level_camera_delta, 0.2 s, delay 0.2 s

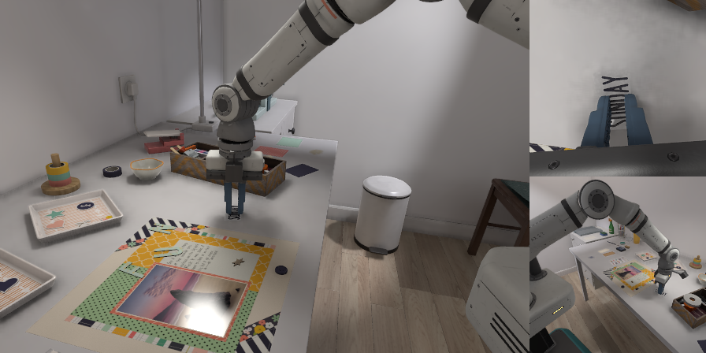R -49 352 649, 0 100 0, 100 0 2, 14. Camera 1106, 2 39 92, 100 -4 0

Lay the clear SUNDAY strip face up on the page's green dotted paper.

R536501486500465500499
